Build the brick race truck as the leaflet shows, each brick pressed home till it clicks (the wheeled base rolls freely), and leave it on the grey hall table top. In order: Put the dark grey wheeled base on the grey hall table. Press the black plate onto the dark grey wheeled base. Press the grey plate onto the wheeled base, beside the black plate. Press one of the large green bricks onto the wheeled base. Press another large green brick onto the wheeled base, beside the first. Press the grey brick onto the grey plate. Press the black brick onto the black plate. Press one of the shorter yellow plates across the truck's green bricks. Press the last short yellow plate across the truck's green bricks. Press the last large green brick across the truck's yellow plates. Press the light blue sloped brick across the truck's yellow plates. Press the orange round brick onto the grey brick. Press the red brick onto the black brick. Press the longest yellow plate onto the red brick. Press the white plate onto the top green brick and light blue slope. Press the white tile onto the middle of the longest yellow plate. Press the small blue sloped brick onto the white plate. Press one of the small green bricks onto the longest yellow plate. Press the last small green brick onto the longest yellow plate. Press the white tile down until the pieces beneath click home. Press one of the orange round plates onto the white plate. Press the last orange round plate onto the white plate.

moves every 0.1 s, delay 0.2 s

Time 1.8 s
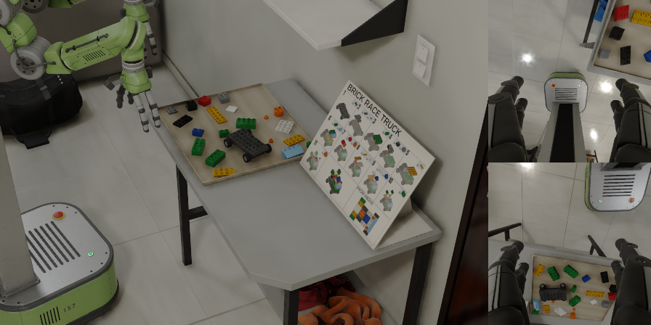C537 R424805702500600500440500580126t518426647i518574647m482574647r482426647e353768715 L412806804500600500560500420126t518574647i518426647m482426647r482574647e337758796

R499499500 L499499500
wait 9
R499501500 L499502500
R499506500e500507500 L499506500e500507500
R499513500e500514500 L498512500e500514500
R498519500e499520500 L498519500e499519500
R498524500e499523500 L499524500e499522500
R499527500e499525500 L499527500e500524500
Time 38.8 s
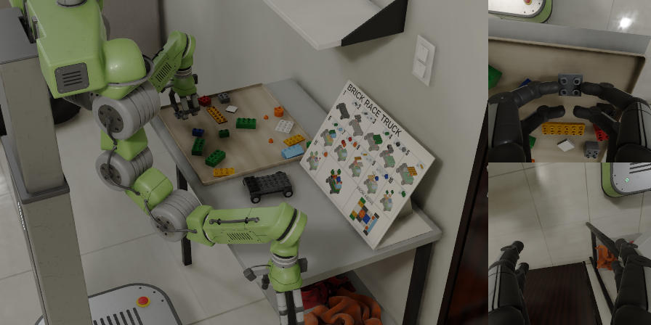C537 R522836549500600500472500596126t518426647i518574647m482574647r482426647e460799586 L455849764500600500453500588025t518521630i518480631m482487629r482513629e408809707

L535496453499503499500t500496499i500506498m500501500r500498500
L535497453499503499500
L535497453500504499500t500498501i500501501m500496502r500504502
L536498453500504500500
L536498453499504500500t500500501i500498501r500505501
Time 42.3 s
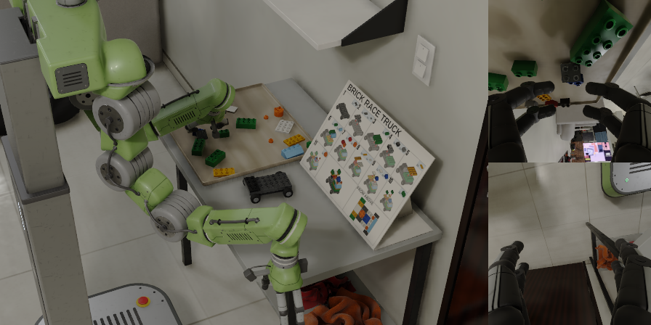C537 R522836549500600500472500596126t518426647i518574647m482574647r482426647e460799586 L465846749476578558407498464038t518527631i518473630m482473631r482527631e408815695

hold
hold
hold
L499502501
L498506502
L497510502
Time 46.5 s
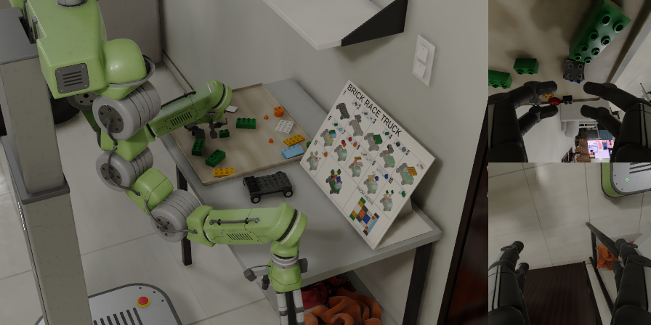C537 R522836549500600500472500596126t518426647i518574647m482574647r482426647e460799586 L466846748482577561403497476036t518526632i518474631m482474631r482526631e404816693

L494511504505505498500t500500499
L496511504
L498510505501501500500
L499509504t500496500i500503500m500503500r500497500
L499506503t500495500i500505500m500505500r500495500
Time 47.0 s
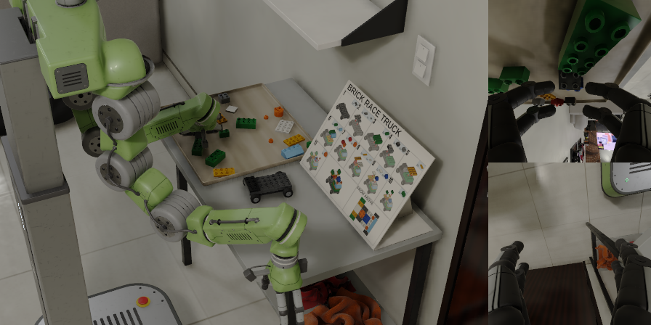C537 R522836549500600500472500596126t518426647i518574647m482574647r482426647e460799586 L463852751488572568401500483037t518527630i518473631m482473631r482527631e396817691

L498503502t500495500i500505500m500505500r500495500
Li500505500m500505500r500495500
Lt500498500i500505500m500505500r500495500
Lt500503500i500501500m500501500r500499500
Lt500501499i500504498m500503498r500497498
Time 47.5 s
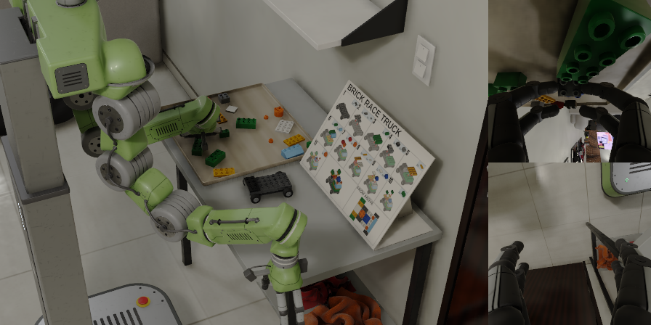C537 R522836549500600500472500596126t518426647i518574647m482574647r482426647e460799586 L463853751489572568401500484027t518522631i518478631m482479631r482520631e396817691

Lt500499499i500505497m500503498r500496498
Lt500495498i500507497m500506497r500494497
Lt500496499m500505499
Lt500495499i500506498m500504499r500496499
Li500507498
hold
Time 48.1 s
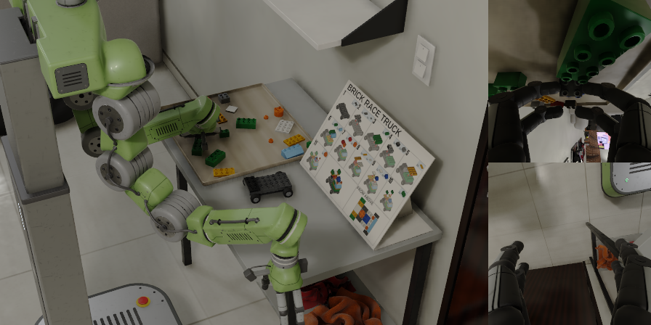C537 R522836549500600500472500596126t518426647i518574647m482574647r482426647e460799586 L463853751488572568401500484026t518522630i518481630m482486628r482514628e396817691

hold
hold
L499499500
L499498500
L499495499
L499493498
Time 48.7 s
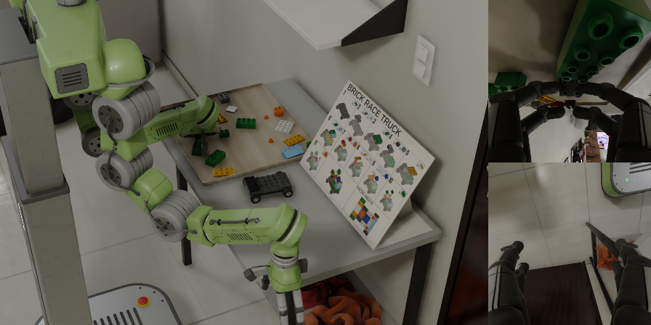C537 R522836549500600500472500596126t518426647i518574647m482574647r482426647e460799586 L463853751488572568401500484025t518522631i518481631m482487628r482512628e396817691

L500490496
L500489495
L500487495
L500486495
L502485493499501501500
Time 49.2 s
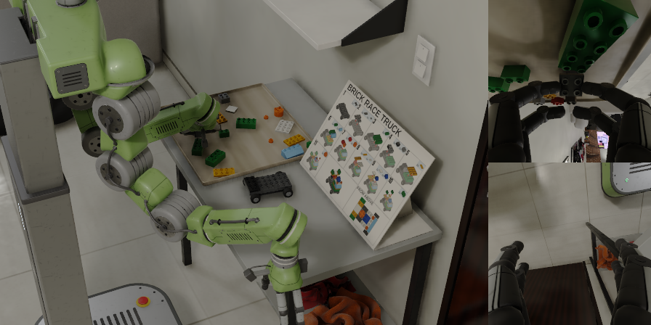C537 R522836549500600500472500596126t518426647i518574647m482574647r482426647e460799586 L463849749489572568401500484025t518522631i518481631m482487628r482512628e396817691

L505486491498503502500
L509491488495505504500
L514495484493508506500
L519497479491512508500
L523498475489515509500
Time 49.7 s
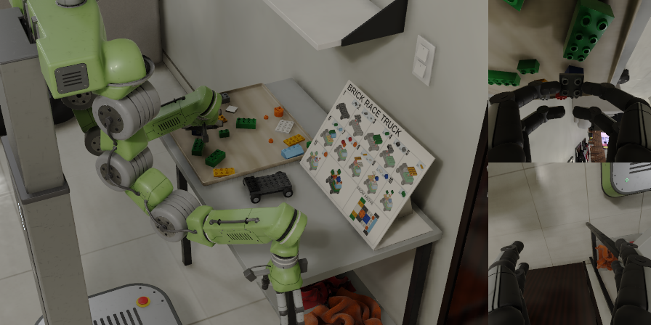C537 R522836549500600500472500596126t518426647i518574647m482574647r482426647e460799586 L467842744489575565401495489025t518522631i518481631m482487628r482512628e401816692

L524499472488516510500
L525499471488517509500
L525499471487518508500
L525500471487518508500
L525501471488518507500
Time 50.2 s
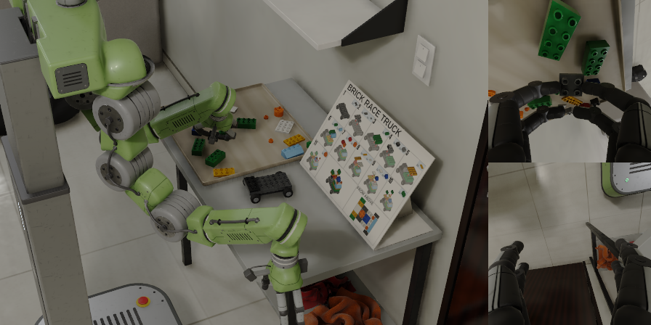C537 R522836549500600500472500596126t518426647i518574647m482574647r482426647e460799586 L480842729493585552404479520025t518522631i518481631m482487628r482512628e413813692

L525501471489519506500
L524501470488519505500
L524501470488519504500
L524502470489520504500
L523503470489520503500
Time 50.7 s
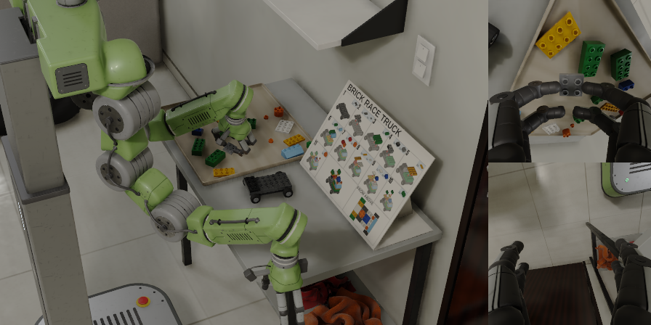C537 R522836549500600500472500596126t518426647i518574647m482574647r482426647e460799586 L494843713496594534421476556025t518522631i518481631m482487628r482512628e425809691

L523503469489520502500
L524503469489520502500
L524503469489520501500
L522504470490520500500
L518504474491517499500
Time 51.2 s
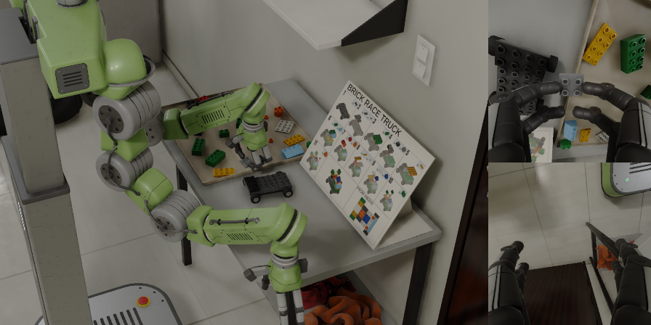C537 R522836549500600500472500596126t518426647i518574647m482574647r482426647e460799586 L508845696500599516448486585025t518522631i518481631m482487628r482512628e435805689

L514503479493513499500
L510502487495509498500
L505502493497505499500
L502501497498502499500
hold
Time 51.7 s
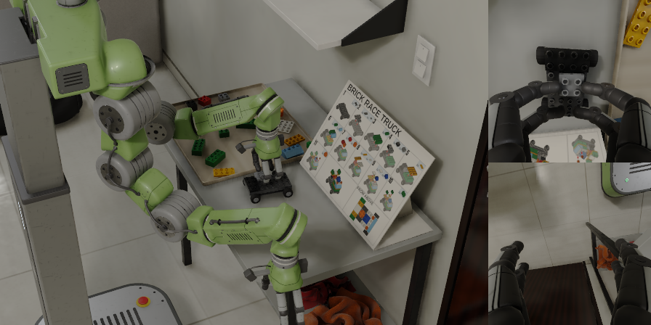C537 R522836549500600500472500596126t518426647i518574647m482574647r482426647e460799586 L517847684503600503471498596025t518522631i518481631m482487628r482512628e440803688

hold
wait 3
L498499501
hold
hold
L499499501
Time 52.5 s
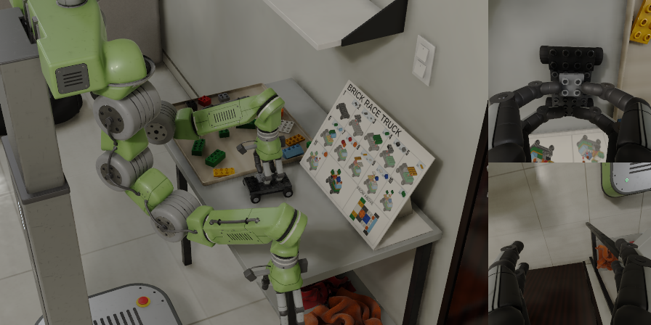C537 R522836549500600500472500596126t518426647i518574647m482574647r482426647e460799586 L517848683503600502472499596025t518522631i518481631m482487628r482512628e440803688

hold
L499500501
L499504500500501501500
L499507500
L500506500
L499503500
L499501500
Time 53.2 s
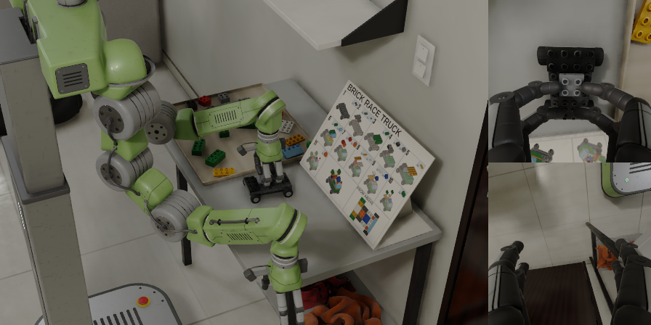C537 R522836549500600500472500596126t518426647i518574647m482574647r482426647e460799586 L517850683502600502473498596025t518522631i518481631m482487628r482512628e440803688

L498501500
L498501501
L498502501t500495497i500506498
L499502500
L499503500
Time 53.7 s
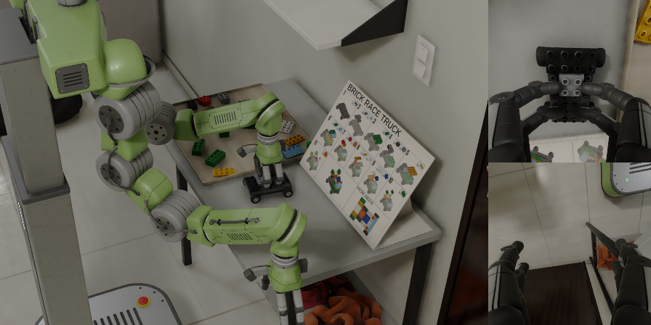C537 R522836549500600500472500596126t518426647i518574647m482574647r482426647e460799586 L517851684502600502473499596025t518522631i518481631m482487628r482512628e440803688

L498506500
L498508501
L497510501
L496511501
L496511501
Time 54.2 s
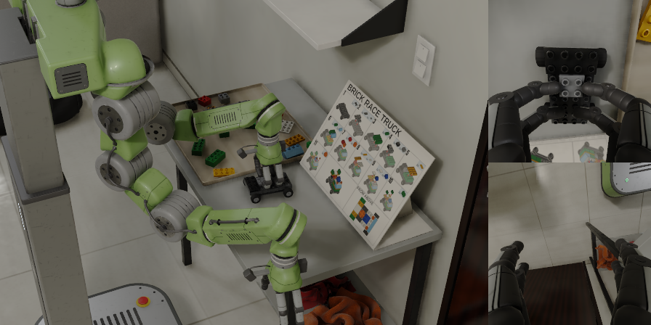C537 R521836549500600500472500596126t518426647i518574647m482574647r482426647e460799586 L517852683503600502473499596025t518523629i518481629m482487628r482512628e440803688

Lt500496500
hold
hold
hold
L498503501500500500500t500496500i500504500
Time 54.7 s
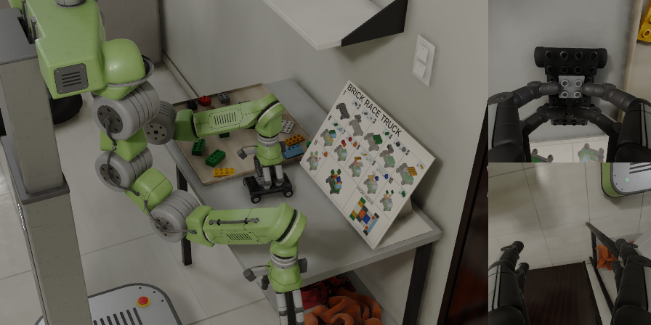C537 R522836549500600500472500596126t518426647i518574647m482574647r482426647e460799586 L517853683502600502473499596026t518523629i518481628m482487628r482512628e440803688

L498500500t500499500i500502500
L499498500t500501500i500499500m500499500r500501500
L499496500t500502499m500498500r500502500
L499495501t500502499i500498499m500497500r500503500
Lt500503500i500497500m500497500r500503500
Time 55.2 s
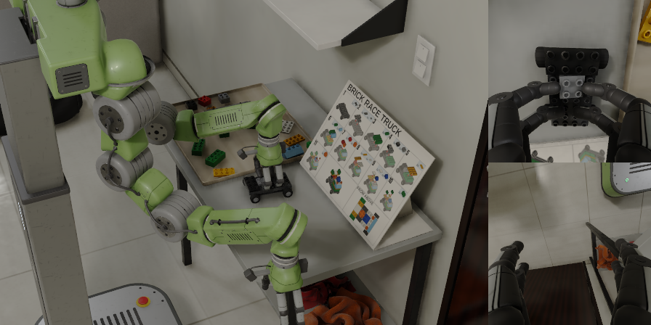C537 R522836549500600500472500596126t518426647i518574647m482574647r482426647e460799586 L517852683501600502473499596027t518524629i518480629m482486628r482513628e440803688

Lt500505501i500493501m500490501r500510501
L499499500t500502502i500495502m500490502r500510502
Lt500500501r500509502
hold
Lt500499500i500499500m500498501r500503501
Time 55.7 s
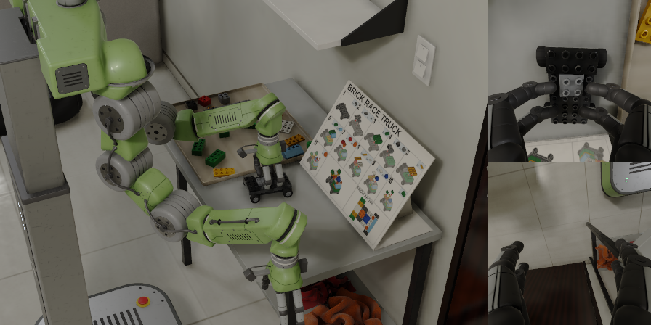C537 R522836549500600500472500596126t518426647i518574647m482574647r482426647e460799586 L517852683502600502473499596037t518528630i518475630m482476630r482523630e440803688

hold
L499499501
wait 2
L499497500
L499495500t500496500i500502500m500503500r500497500
L499494500t500490500i500508500m500508500r500492500
L499494500t500487500i500512500m500512500r500488500
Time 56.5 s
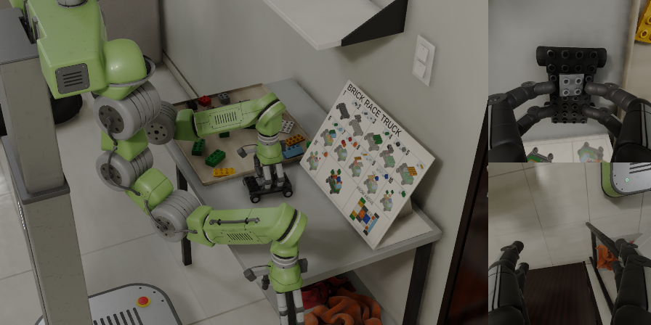C537 R522836549500600500472500596126t518426647i518574647m482574647r482426647e460799586 L517851683502600502473499596037t518527630i518474630m482474630r482526630e440803688

L499496501i500512500m500511500r500488500
Lt500494500i500505500m500505500r500495500
L498499501499500501500t500500501i500505500m500504500r500496500
L498500501t500502498i500506497m500506497r500494497
L499500501t500502500i500502500m500502500r500498500
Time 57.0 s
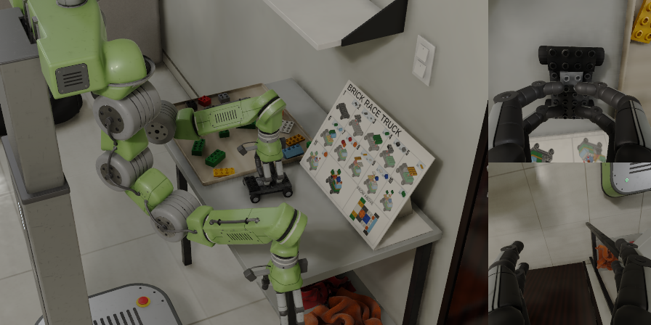C537 R522836549500600500472500596126t518426647i518574647m482574647r482426647e460799586 L517849684501600501473499596011t518513630i518486630m482486631r482514631e441803688

Lt500499499i500502499m500502499r500498499
L499499501499500500500t500493498i500508496m500508496r500492496
L499500501t500498501i500499501m500499501r500501501
L499500501499501500500t500498499i500503499m500502499r500498499
L499500502t500501502i500495503m500495503r500505503
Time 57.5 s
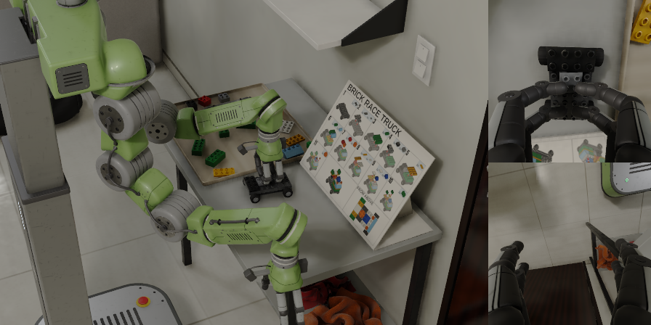C537 R522836549500600500472500596126t518426647i518574647m482574647r482426647e460799586 L517849684501600500473500596003t518511629i518492628m482492628r482508628e441802688

hold
L499500501
L499502500
L499503500
L498504500
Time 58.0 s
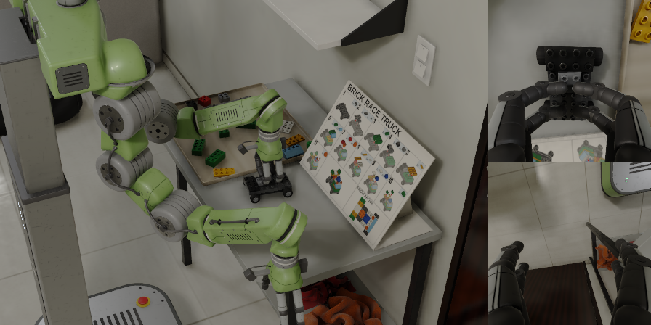C537 R522836549500600500472500596126t518426647i518574647m482574647r482426647e460799586 L517850684501600500474500597007t518511631i518489630m482488631r482512631e441803689

L498506501
L497507501
L497509501500500501500t500501501i500499502
L497509501
L497508501t500503503i500498503
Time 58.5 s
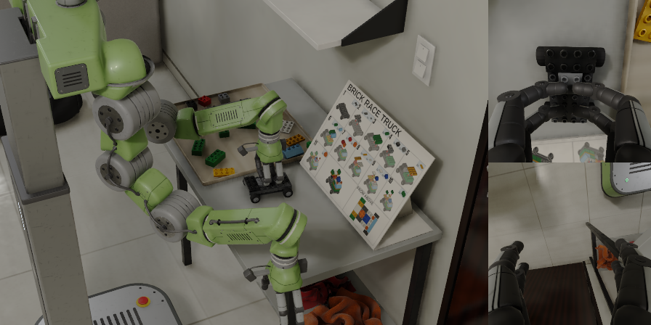C537 R522836549500600500472500596126t518426647i518574647m482574647r482426647e460799586 L517851684501600500474501597005t518510629i518489629m482488631r482512631e441803689

L496508501i500498504
Li500497504
L497504501t500504504i500497505
L498500501t500504505i500496505
L498495501
